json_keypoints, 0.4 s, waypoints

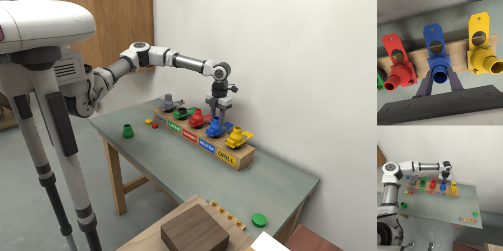R 719 -265 153, 1 0 -100, -9 -100 0, 35. Base. Camera -78 -742 640, 68 54 -49, 64 -77 3
{"arm": {"points": [717.9, -264.5, 272.7, 722.0, -237.4, 152.7, 716.9, -291.9, 152.7]}, "base": [0.0, 0.0, 0.000]}

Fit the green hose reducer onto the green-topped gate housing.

{"arm": {"points": [717.3, -264.3, 272.6, 722.5, -230.6, 152.6, 716.1, -298.7, 152.7]}, "base": [-0.1, 0.1, 0.001]}
